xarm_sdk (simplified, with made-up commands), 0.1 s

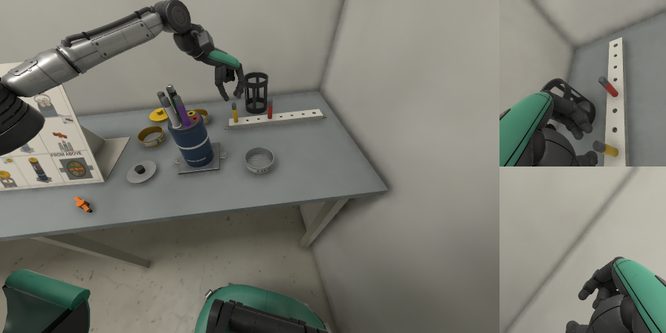R 481 -95 686, 58 0 -82, 82 -1 58, 17, tips 15 24 124, 15 70 126, 6 43 74, -10 40 66, -22 39 60. L 657 195 120, 0 1 -100, -75 66 0, 22, tips 15 -28 124, 24 -65 125, 6 -65 125, -10 -40 66, -21 -39 60. Base. Head 13 38. Camera 188 19 387, 60 18 -78, 22 -97 -5
right.set_servo_cartesian([481.2, -95.2, 685.7, 144.9, -0.3, 89.5])
right.set_gripper_position(154)
right.move_thumb(15.3, 24.1, 124.5)
right.move_index(15.4, 69.7, 125.5)
right.move_middle(6.2, 43.2, 74.2)
right.move_ring(-9.8, 39.9, 66.0)
right.move_little(-21.5, 38.9, 59.9)
left.set_servo_cartesian([657.0, 194.9, 120.0, 179.7, 0.5, -131.0])
left.set_gripper_position(194)
left.move_thumb(14.8, -28.4, 124.2)
left.move_index(23.8, -65.3, 125.3)
left.move_middle(5.8, -65.3, 125.3)
left.move_ring(-9.8, -40.3, 65.7)
left.move_little(-21.0, -38.7, 59.6)
base.move(0.0, 0.0, 0.0)
head.move(12.9, 37.8)

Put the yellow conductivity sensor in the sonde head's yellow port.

right.set_servo_cartesian([481.1, -95.2, 685.7, 144.9, -0.3, 89.5])
right.set_gripper_position(156)
right.move_thumb(15.2, 24.2, 124.5)
right.move_index(15.3, 69.9, 125.5)
right.move_middle(6.2, 43.3, 74.4)
right.move_ring(-9.9, 39.9, 65.9)
right.move_little(-21.3, 38.9, 59.9)
left.set_servo_cartesian([656.3, 194.8, 102.5, 179.7, 0.5, -131.0])
left.set_gripper_position(192)
left.move_thumb(14.9, -28.2, 124.2)
left.move_index(23.8, -65.4, 125.3)
left.move_middle(5.8, -65.4, 125.3)
left.move_ring(-9.9, -40.4, 65.6)
left.move_little(-20.6, -38.6, 59.7)
base.move(0.0, -0.1, 0.0)
